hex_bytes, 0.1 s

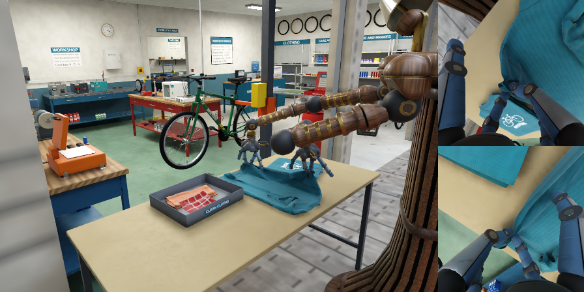R 196 719 1917, -3 100 8, -80 3 -60, 1, tips 0 -8 181, 116 0 177, 0 12 180, -116 0 177. L 509 654 1594, 18 97 16, -63 23 -74, 0, tips 0 6 179, 129 0 171, -1 -14 181, -116 0 177. Base. Camera 789, -1 29 96, 100 3 0

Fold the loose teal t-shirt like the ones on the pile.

80883A7FC8137F77F2FFF8008008008008008008008008008008008007F687D7E682680C827FFF800800800800800800800800800800800800800800800
